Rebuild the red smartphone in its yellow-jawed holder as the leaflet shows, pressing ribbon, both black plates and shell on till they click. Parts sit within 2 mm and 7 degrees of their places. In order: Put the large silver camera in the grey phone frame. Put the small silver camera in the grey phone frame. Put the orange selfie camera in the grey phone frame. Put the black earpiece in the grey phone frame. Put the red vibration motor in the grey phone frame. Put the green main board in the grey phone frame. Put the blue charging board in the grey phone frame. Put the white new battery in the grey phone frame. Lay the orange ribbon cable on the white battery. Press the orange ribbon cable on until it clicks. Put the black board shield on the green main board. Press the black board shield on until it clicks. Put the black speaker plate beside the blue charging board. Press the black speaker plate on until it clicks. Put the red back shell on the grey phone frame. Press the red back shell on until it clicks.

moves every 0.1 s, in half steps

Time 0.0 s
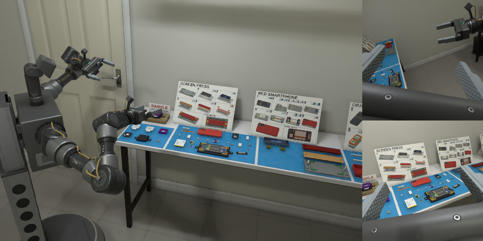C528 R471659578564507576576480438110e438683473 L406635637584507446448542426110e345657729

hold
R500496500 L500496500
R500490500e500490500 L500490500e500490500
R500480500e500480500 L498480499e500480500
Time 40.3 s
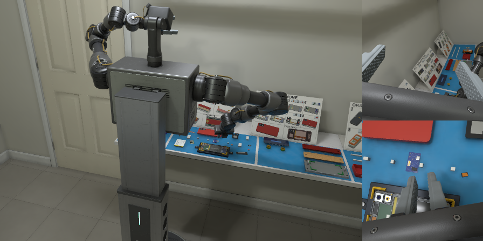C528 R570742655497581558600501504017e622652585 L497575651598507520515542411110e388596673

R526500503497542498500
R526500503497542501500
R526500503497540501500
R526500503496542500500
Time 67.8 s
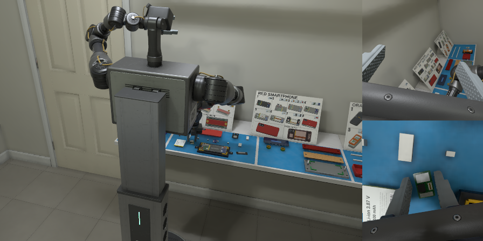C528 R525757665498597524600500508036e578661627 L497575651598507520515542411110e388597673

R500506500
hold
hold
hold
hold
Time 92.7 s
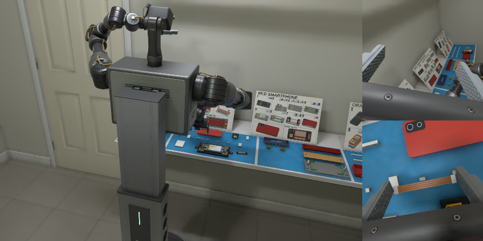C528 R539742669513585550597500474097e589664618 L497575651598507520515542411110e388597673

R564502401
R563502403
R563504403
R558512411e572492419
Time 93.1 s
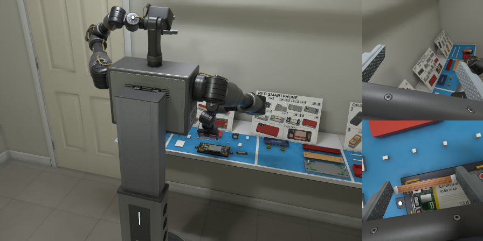C528 R552742649514585550597500474097e604665604 L497575651598507520515542411110e388597673

R548524426
R533534447
R516534477
R504528493
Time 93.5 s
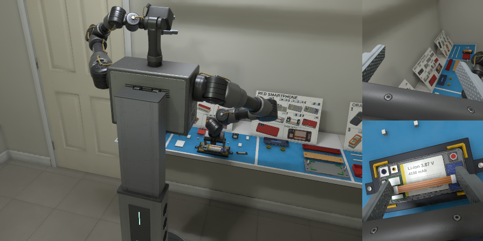C528 R560748638514586550596500473097e613664591 L497574651598507520515542411110e388597673

hold
hold
hold
hold
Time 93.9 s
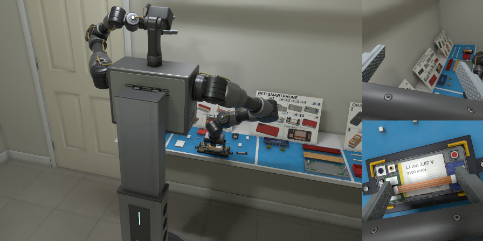C528 R559750638514586550596500474097e614665590 L497575651598507520515542411110e388596673

R500506500
R502512501
R500510500
R500504500
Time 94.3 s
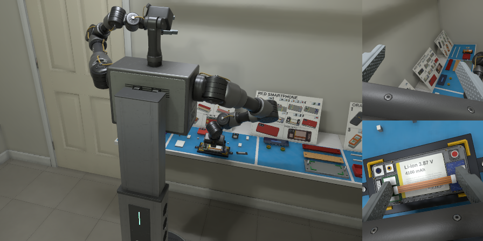C528 R560752638514586550596500474097e613665590 L497575651598507520515542411110e388596673

hold
R500500500
hold
R500500500500500500510
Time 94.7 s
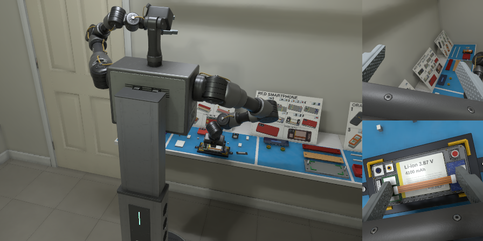C528 R560752638514585550596500474097e613665590 L497575651598507520515542411110e388596673

R500500500500500500505
hold
hold
hold
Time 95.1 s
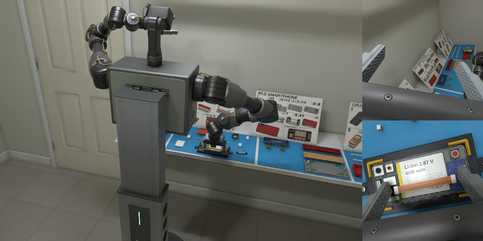C528 R560752638514586550596500474102e613665590 L497575651598507520515542411110e388596673

hold
R500496500
R500490500
R500488500
R500492500
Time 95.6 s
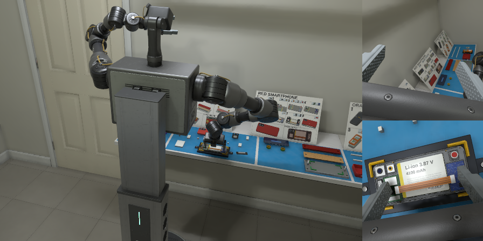C528 R560751638514586550597500474102e614665590 L497575651598507520515542411110e388596673

hold
hold
hold
R500500500500500500481
hold
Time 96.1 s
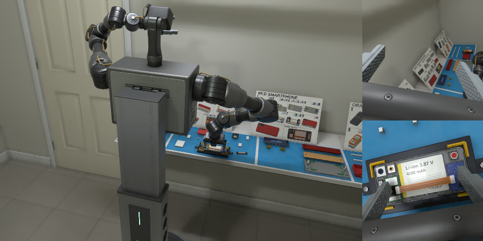C528 R560750639514585550596500474097e614665590 L497575651598507520515542411110e388596673

hold
hold
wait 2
R500504500
R500512500
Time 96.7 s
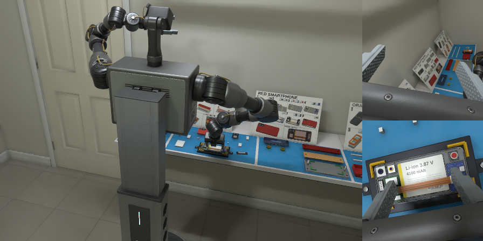C528 R560750639514585550596500474083e614665590 L497575651598507520515542411110e388596673

R500516500
R500516500
R500514500
R500514500
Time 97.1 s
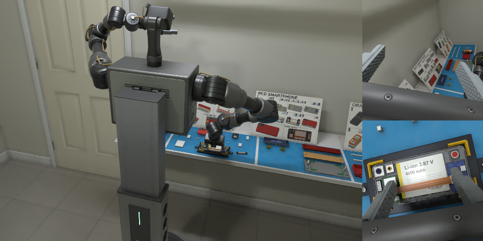C528 R560752639514585551596500474083e613665590 L496574650598507520515543411110e388596673

hold
hold
hold
R499492502497500501466
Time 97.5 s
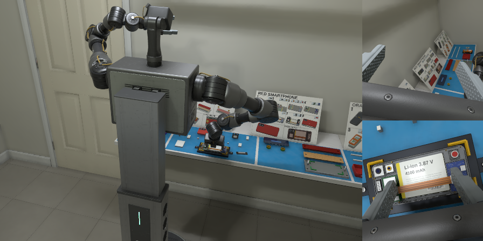C528 R560752638514585551596500474083e613665590 L496575650598507520515542411110e388597673

R505472507
R524454530
R547452550
R562468568500500500500
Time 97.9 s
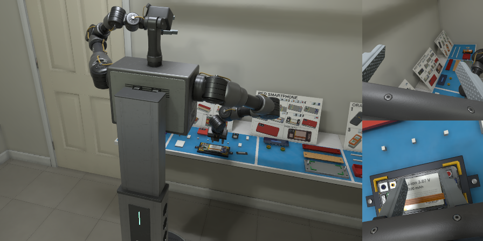C528 R566744646514586550596500474049e615661591 L497575651598507520515542411110e388596673

R569486577e517462503
R573498582e512468507
R574498584
R572498583
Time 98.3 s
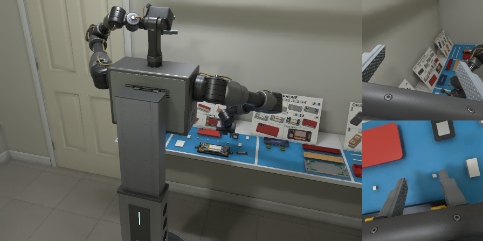C528 R580743662514586550596500474049e618655592 L497575651598507520515542411110e388596673

R572498583
R573500582
R569506577
R557520565
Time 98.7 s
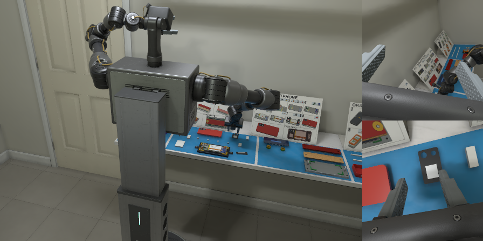C528 R594744679513586550597500474049e616653596 L497574651598507520515542411110e388596673

R544532551
R523536527
R508534509
R498522499
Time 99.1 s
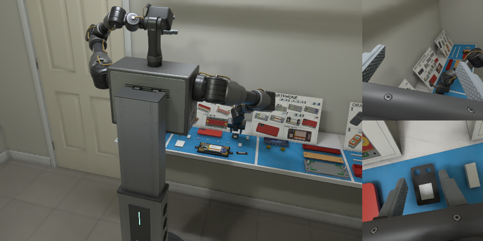C528 R599751684513586550597500474049e612656600 L497575651598507520515542411110e388596673

hold
hold
hold
hold
R501510498
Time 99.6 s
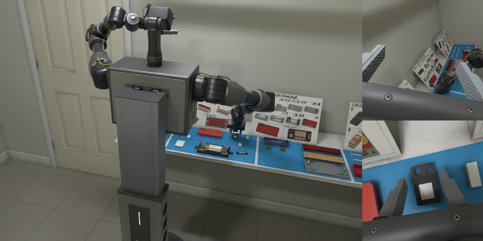C528 R599751684514586550596500474049e611657600 L497575651598507520515542411110e388596673

R501518498
R500522500
R498516499
R500508500
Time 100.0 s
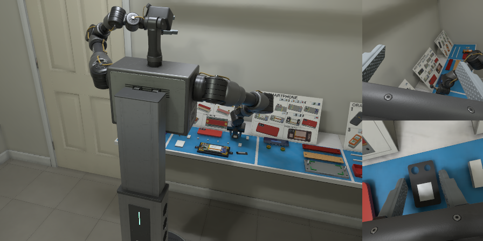C528 R599755684513586550597500474049e610659601 L497575651598507520515542411110e388596673

R500502500
hold
hold
R500500500502500501487
hold
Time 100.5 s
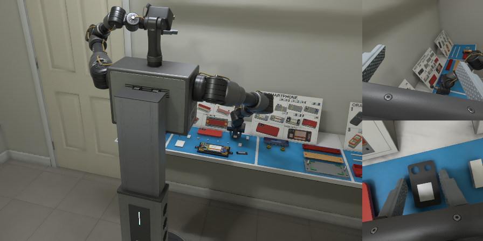C528 R599756684513585550596500474045e610660601 L497575651598507520515542411110e388596673

hold
hold
R500494500
R498476499500500500496
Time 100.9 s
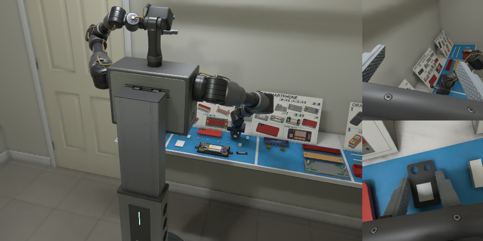C528 R599755684513585550597501474040e610660600 L497575651598507520515542411110e388597673

R496454495e518468497
R473442479
R445442459
R420460442
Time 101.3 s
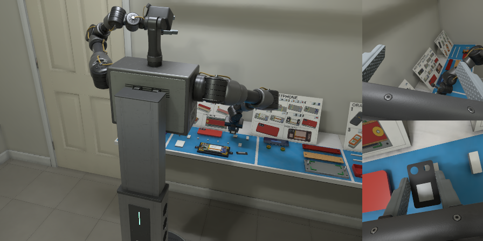C528 R592744678513585551596501474040e614653598 L497575651598507520515542411110e388597673

R410482436
R403498432498500499500
R401502431
R401502431
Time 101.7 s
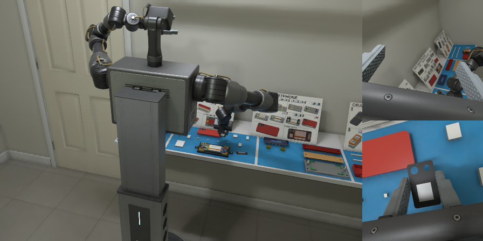C528 R572743665514585550596500474040e614656597 L497575651598507520515542411110e388597673

R401502431e470528524
R401502431e460534532
R403504432e446540541
R414516441e441548538
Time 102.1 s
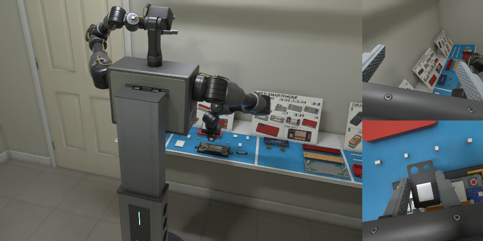C528 R553743651513585551597500474040e607663602 L497574651598507520515542411110e388596673

R430528453e445548531
R459538471e467538509
R482536487
R498524496
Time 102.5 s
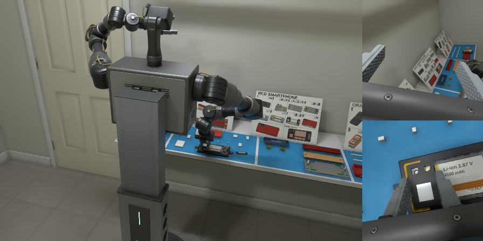C528 R546750646514585550596500473040e599670605 L497575651598507520515542411110e388596673

hold
hold
hold
hold
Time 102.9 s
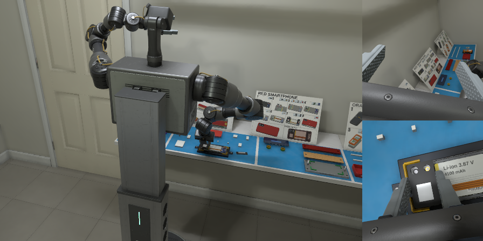C528 R546750646514585550596500474040e600670604 L497575651598507520515542411110e388596673

R501506498
R501512498
R501510498500498500500
hold
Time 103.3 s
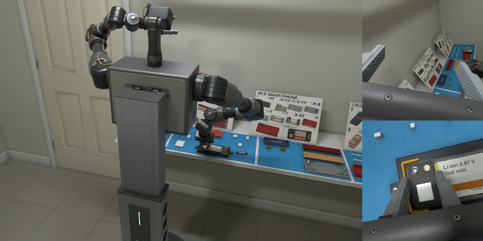C528 R546752645514585550597500474040e600670604 L497575651598507520515542411110e388596673

hold
hold
R501500498500500500510
R501500498500500500505
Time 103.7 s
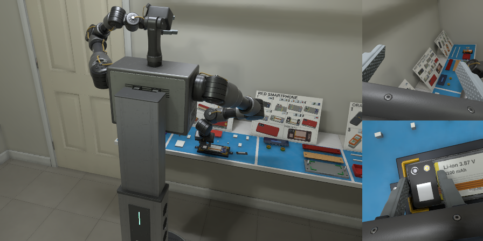C528 R546752645513585550597500474050e600670604 L497575651598507520515542411110e388596673

hold
hold
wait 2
R500496500
R500490500
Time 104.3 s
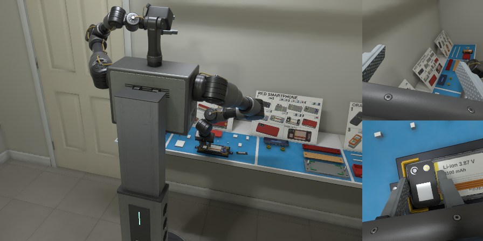C528 R546752645513585550597500475045e600670604 L497575651598507520515542411110e388596673

R500488500
hold
hold
R500500500
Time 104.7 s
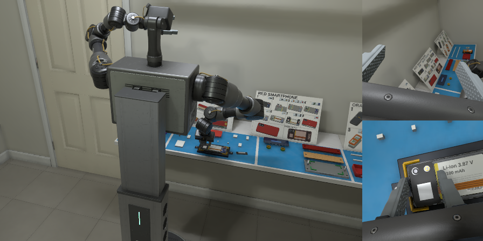C528 R546750645513585550597500474045e600670604 L497575651598507520515542411110e388596673

hold
R500500500500500500467
hold
hold
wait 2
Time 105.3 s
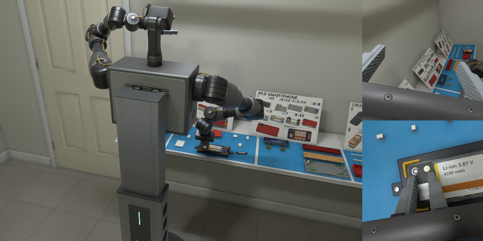C528 R546750645513585550597500474012e600670604 L497575651598507520515542411110e388596673

hold
hold
R500508500
R501514503
R501516503
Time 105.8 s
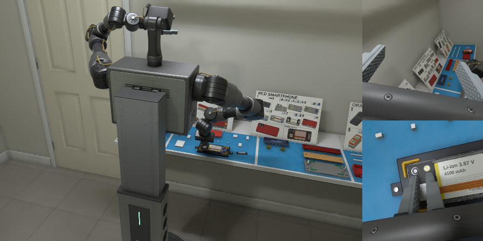C528 R546751646513585550597500474012e600670604 L497575651598507520515542411110e388596673

R502516501
R502516501
hold
hold
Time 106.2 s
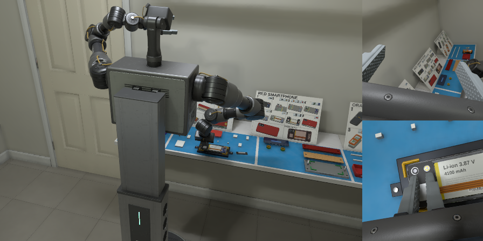C528 R546752646513585551597500474012e601669604 L496574650598507520515543411110e388596673

hold
hold
R502494501497502501488
R504474500495504501500
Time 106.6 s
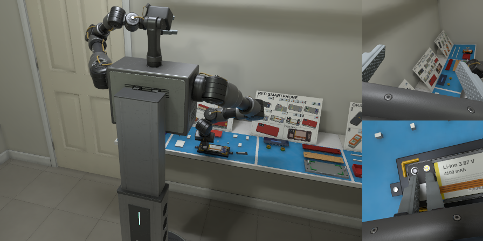C528 R546751645513586550596500474007e601670604 L497575651598507520515542411110e388597673

R520456502494514503500e486496520
R538454499491526504500e486468540
R549466499488534505500e493450544
R554482499486538504500e504446537
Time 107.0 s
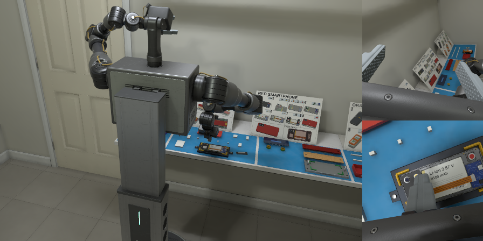C528 R553743645518589542590501457000e599665609 L496574651598507520515542411110e388596673

R555496497487538506500e512446523
R556500495486538508500e519444515
R556500495488538509500e524448507
R555500497488538509500e525452501
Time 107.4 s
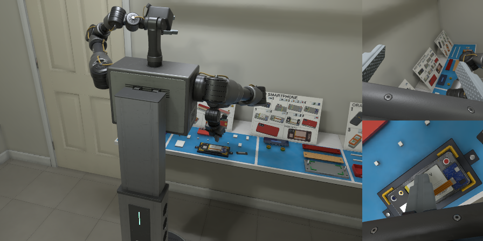C528 R564743645522593528576501435000e603655612 L497575651598507520515542411110e388597673

R551500495490538510500e525460493
R551500495491536511500e529470482
R551500495490536513500e531480474
R554502494492536514500e532486468
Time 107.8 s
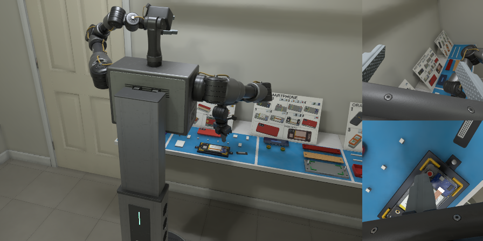C528 R575743644520597516556502417000e608648609 L497575651598507520515542411110e388596673

R554502494492536514500
R554500494495538513500
R551500495495538513500
R550500494496536514500
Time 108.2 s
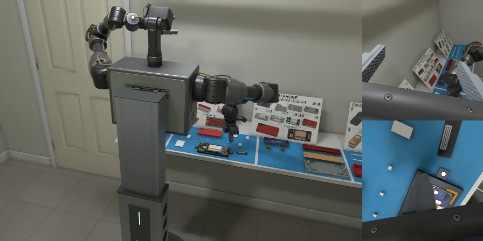C528 R586744643514599507533502406000e614646602 L497575651598507520515542411110e388597673

R550502494496536514500
R551504495498536515500
R552508493498536515500
R550516494501534514500
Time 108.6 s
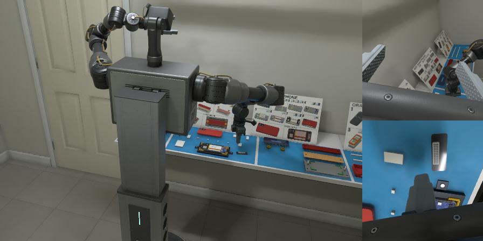C528 R596745642505600503508503400000e619646595 L497575651598507520515542411110e388597673

R541532494500530512500
R530546496499522509500
R514548499501512505500
R504538500502504501500
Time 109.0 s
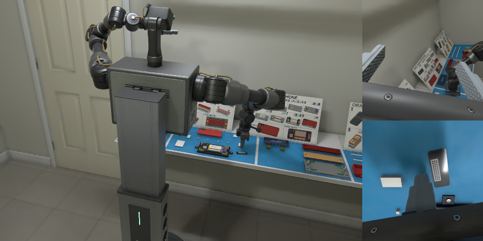C528 R601753641500600503494503400000e620650591 L497575651598507520515542411110e388597673

R500522500
hold
hold
hold
hold
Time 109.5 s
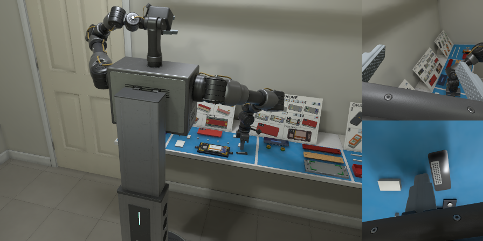C528 R601755641500600504494504400000e619652591 L497575651598507520515542411110e388597673

R500508500
R499514497
R499516497
R500514500
